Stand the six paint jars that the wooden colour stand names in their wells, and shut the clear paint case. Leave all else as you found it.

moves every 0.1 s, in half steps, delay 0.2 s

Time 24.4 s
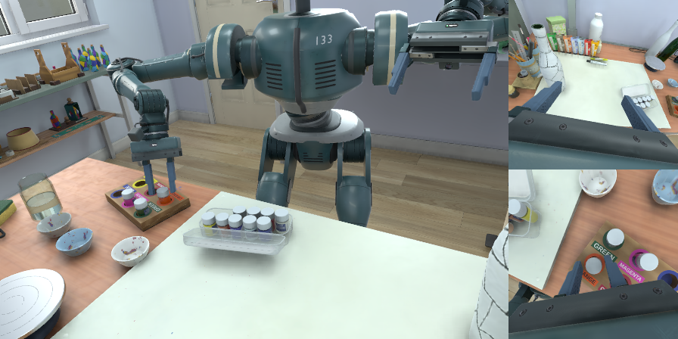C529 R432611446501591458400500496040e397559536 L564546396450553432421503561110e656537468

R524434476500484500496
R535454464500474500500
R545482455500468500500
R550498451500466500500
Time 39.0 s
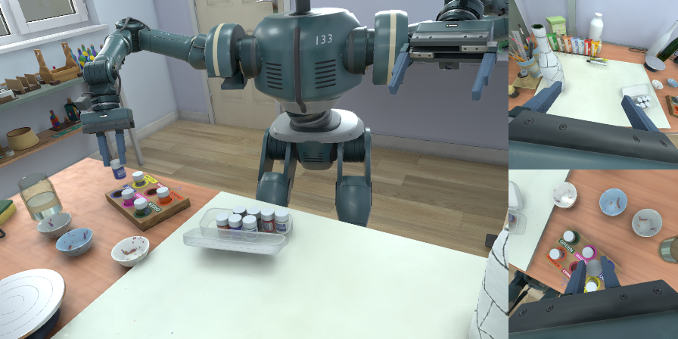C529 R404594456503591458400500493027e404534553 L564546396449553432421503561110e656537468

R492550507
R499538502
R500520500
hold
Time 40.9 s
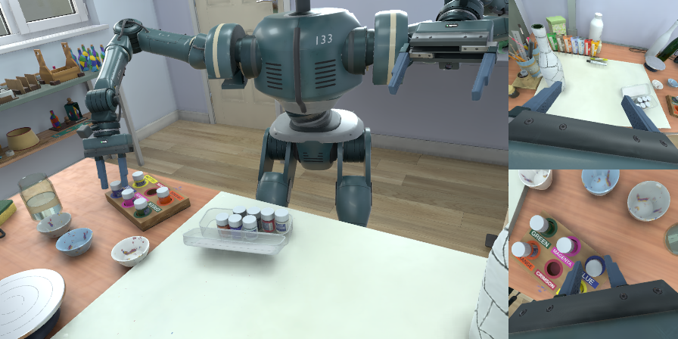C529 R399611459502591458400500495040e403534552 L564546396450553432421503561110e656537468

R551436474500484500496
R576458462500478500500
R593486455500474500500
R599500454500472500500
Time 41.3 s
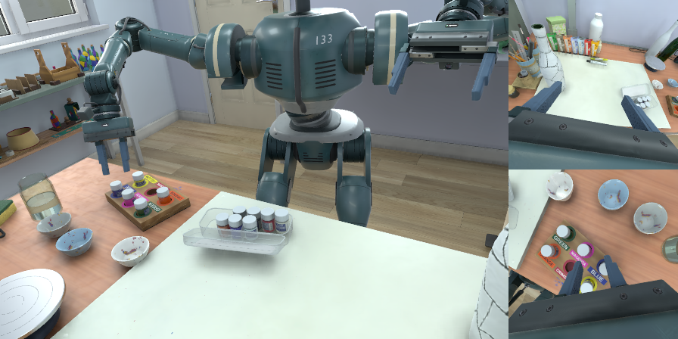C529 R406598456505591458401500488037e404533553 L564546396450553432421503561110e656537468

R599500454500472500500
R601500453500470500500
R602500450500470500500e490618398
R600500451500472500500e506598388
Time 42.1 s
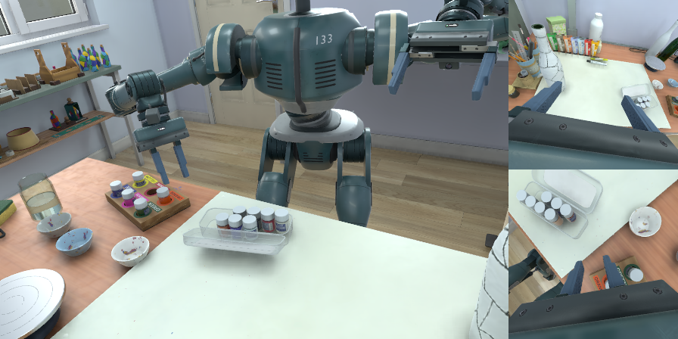C529 R448597436522591464414500448036e398572518 L564546396450553432421503561110e656537468

R601500453500470500500
R599500454500472500500
R601500455499472498500
R599500455498472499500
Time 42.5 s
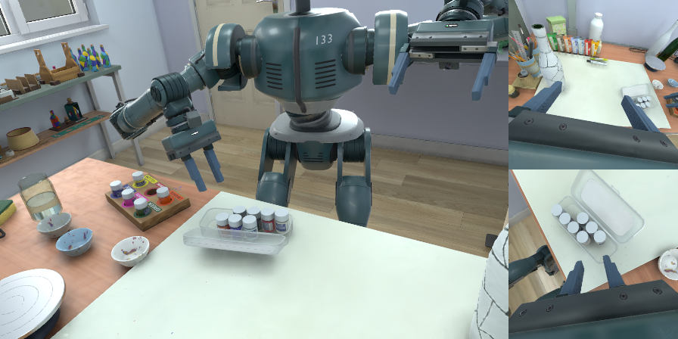C529 R470597425529591470428500431036e407580494 L564546396450553432421503561110e656537468

R594502457498472501500
R579514464500476500500
R558528472500484500500
R531534484499492498500
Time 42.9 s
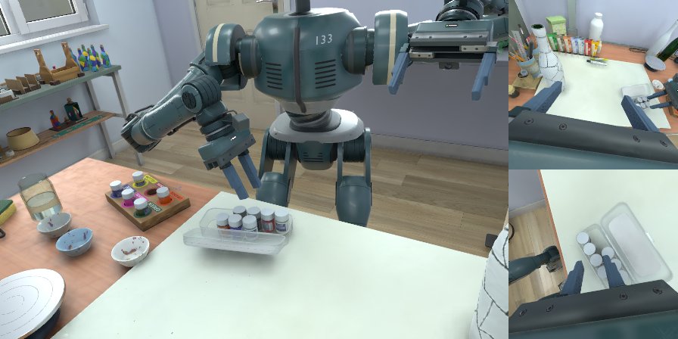C529 R490598416534591476444500417036e420582475 L564546396450554432421503561110e656537468

R513532494499496498500
R502520499
hold
hold
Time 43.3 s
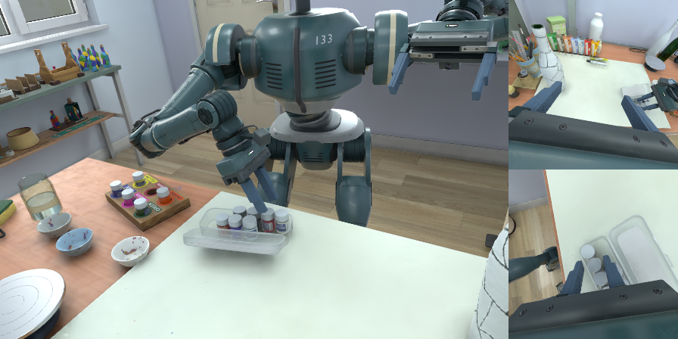C529 R496605413536591479449501414036e426585471 L564546396450554432421503561110e656537468

R500500500
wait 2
R500504500500496500500
R502510501500494500500
R502516501500496500500
R501518502500496500500
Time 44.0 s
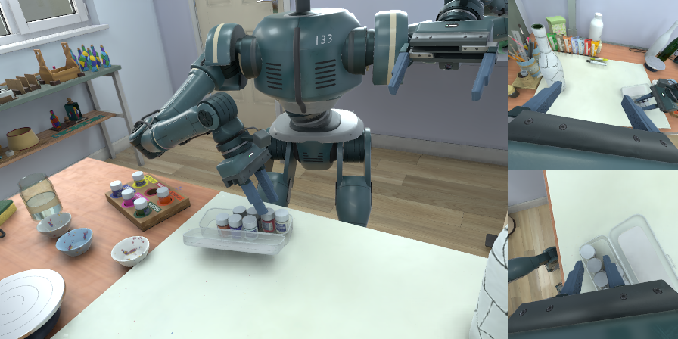C529 R496605413537591479449500414036e426585471 L564546396450553432421503561110e656537468

R500518500
R500516500
hold
hold
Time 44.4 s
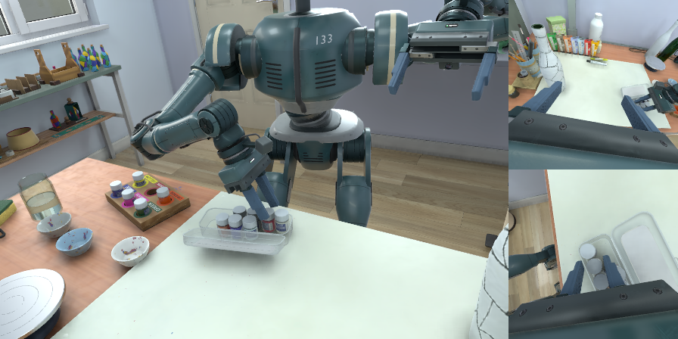C529 R497609413537591480452500412036e426587472 L564546396450553432421503561110e656537468

hold
R500500500500500500488
hold
hold
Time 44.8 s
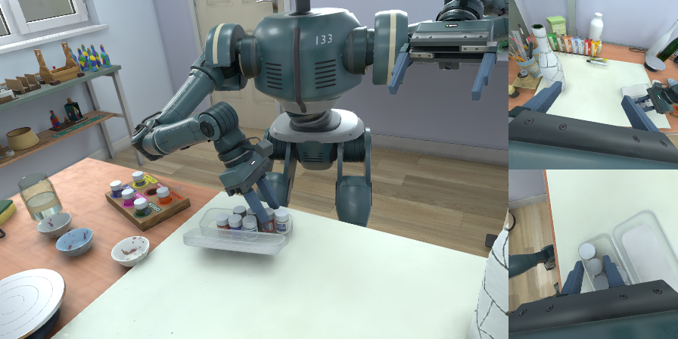C529 R497610413537591480452500412036e426587473 L564546396450553432421503561110e656537468

R500500500500500500494
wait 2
R500480500
R500456500
R499432498
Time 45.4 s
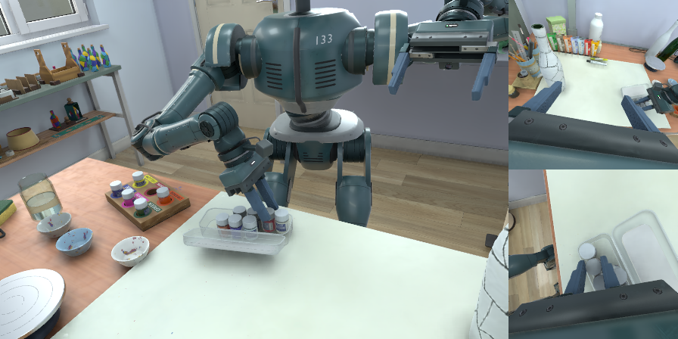C529 R497610413537591480452500412027e426587473 L564546396450553432421503561110e656537468

R495422504500502500500
R470432517500510500500
R443454534500518500500
R422478545500524500500
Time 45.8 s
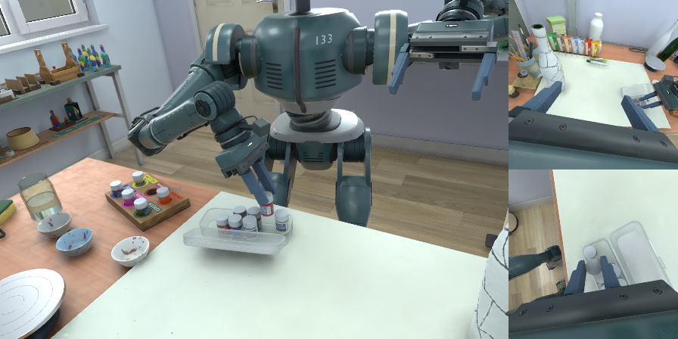C529 R496597413537591480451500413027e426581469 L564546396450553432421503561110e656537468

R413494551502528499500
R410502554502528499500e440504585
R408504555500530500500
R410504554501528502500
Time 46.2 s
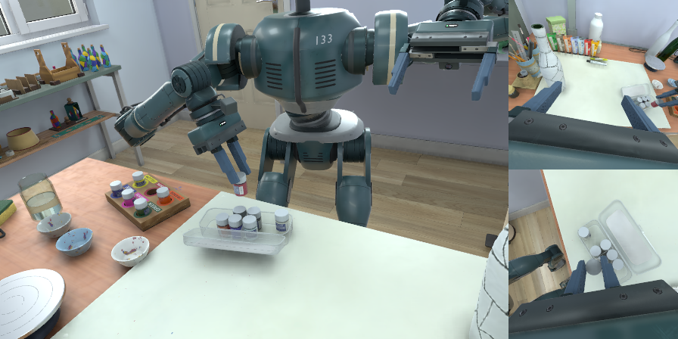C529 R482591422533590473438500422027e415579480 L564546396449553432421502561110e656537468

R410502554501528502500
R408502555502528499500
R408504555502530499500
R407504553500530500500
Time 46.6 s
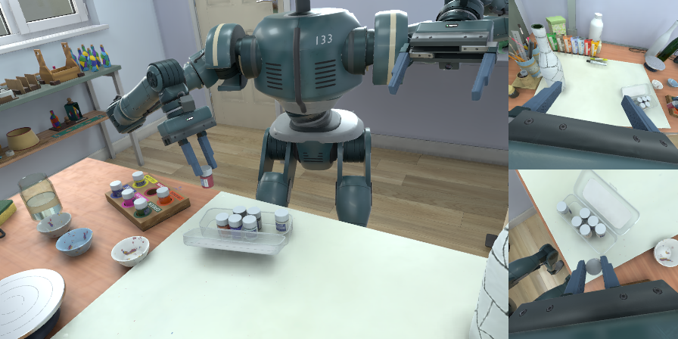C529 R462591434527590467422500437027e403577502 L564546396449553432421502561110e656537468

R410502554500528500500
R408500555501528502500
R410502554501528502500e520352623
R417512550500526500500e536366600
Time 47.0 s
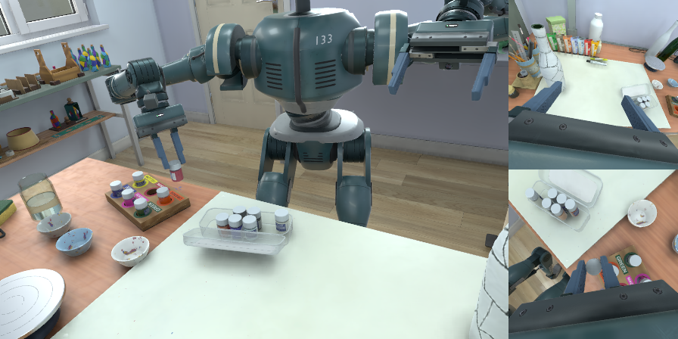C529 R442592446519590462411500455027e397563530 L564546396449553432421502561110e656537468

R427524543500524500500e538402572
R452540527500516500500
R473552514
R489550505
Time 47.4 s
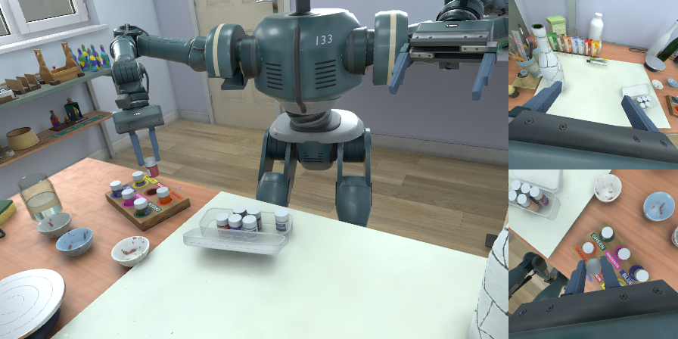C529 R425595456512591459404500473027e403536551 L564546396449553432421502561110e656537468

R497538503
R501520502
hold
R502500499
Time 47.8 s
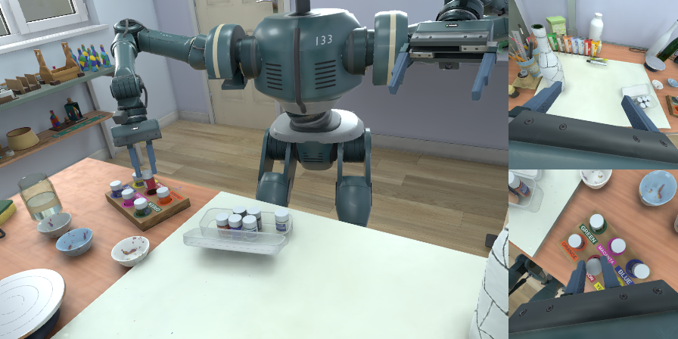C529 R422605458511591459403500476027e403535552 L564546396450553432421503561110e656537468

hold
R500500500500502500500
hold
hold
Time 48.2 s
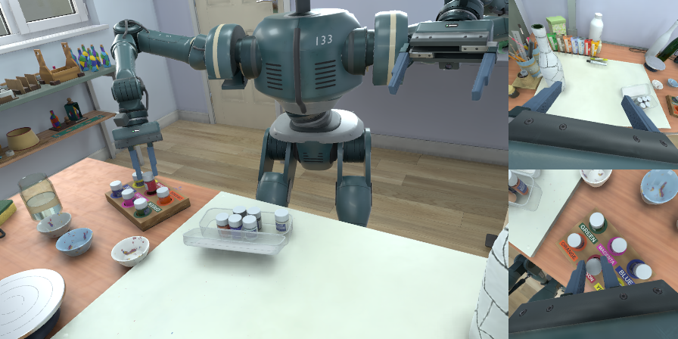C529 R422605458510591459403500476027e403535552 L564546396450553432421503561110e656537468

R500510500
R500522500
R500526500
R500522500500500500513
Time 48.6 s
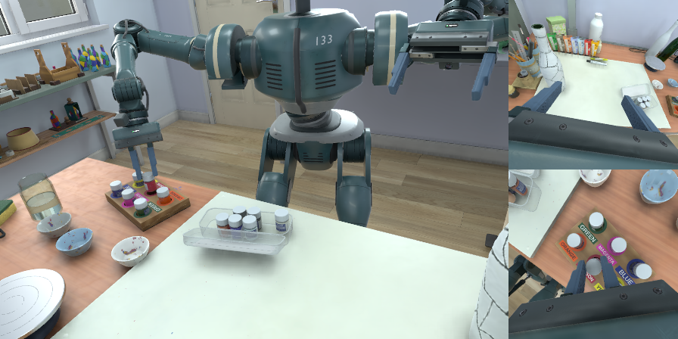C529 R422606458510591459403500476027e403535551 L564546396450553432421503561110e656537468

R500514500
hold
hold
hold
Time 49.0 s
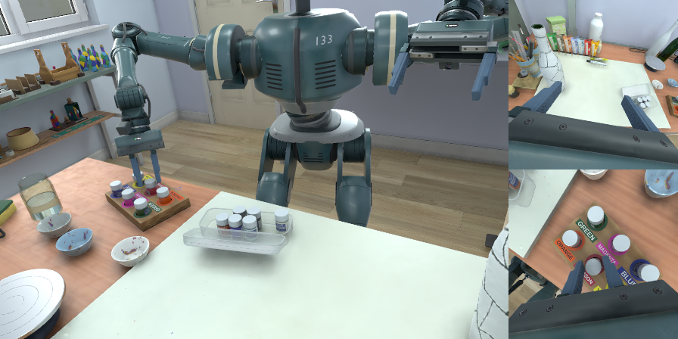C529 R422611458510591459403500476039e402536550 L564546396450553432421503561110e656537468

hold
R500476500 L506522498500502500460
R503452497500498500500 L510546497500504500460
R514438477498490499500 L511574495501508502460
R526438455494482495460 L507594494501512502460
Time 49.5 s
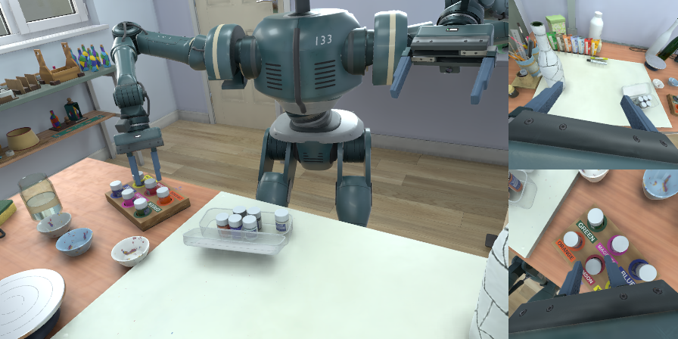C529 R422607458510591459403500476040e402536551 L565549396449554433421503562102e656540468

R541460429491474492500 L492608494501516502460
R550486416490470488500 L480604496499516502460
R545502422491470490500 L464582498498516501460e499510504
R541502433491474492500 L456562499500516500460e505464488
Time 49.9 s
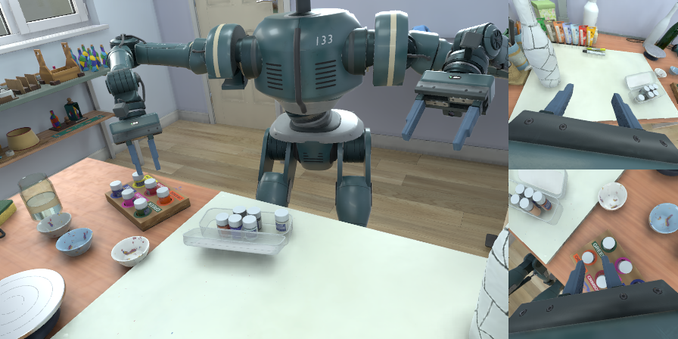C529 R429597447520588457407502462027e399544545 L565569394442553438428501569066e655567466

R538500438491476492500 L452552500501514502460e488506474
R543500428491474492500 L435550507501514502460e464582463
R550500416491468490500 L414548520501518502465e441612455
R554502410488466489500 L402540534499518502500e432600456
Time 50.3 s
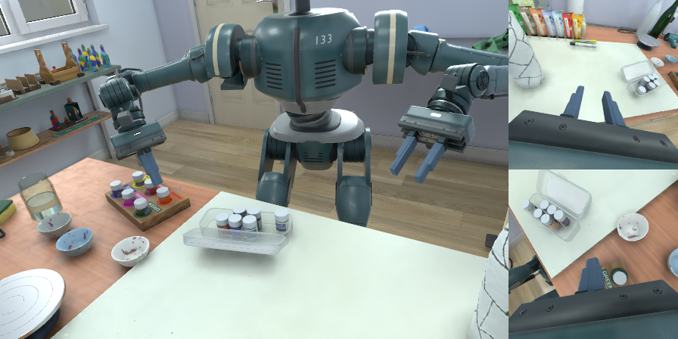C529 R437597432534584457417505445000e397566528 L555583394435552445436501577030e654569465

R554500410488466489500 L403532544499516502500
R555500412488466489500 L405524552501516502500
R555498412488466489500 L404520556501514502500
R553500413486466489500 L407516557501512502500
